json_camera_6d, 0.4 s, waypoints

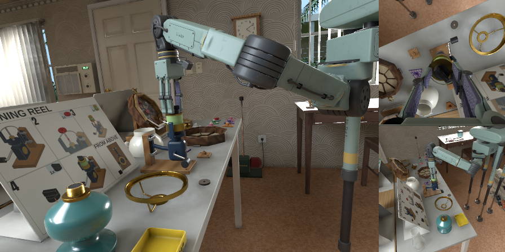R -51 -63 783, 9 98 20, -60 21 -77, 45. Camera 306, -8 -98 -20
{"arm": {"position": [-0.051, -0.063, 0.783], "rotation": [0.798, 0.051, -0.601, -0.597, 0.210, -0.774], "gripper": 0.045}}

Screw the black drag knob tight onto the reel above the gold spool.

{"arm": {"position": [-0.051, -0.066, 0.783], "rotation": [0.994, -0.101, 0.050, 0.069, 0.194, -0.979], "gripper": 0.045}}
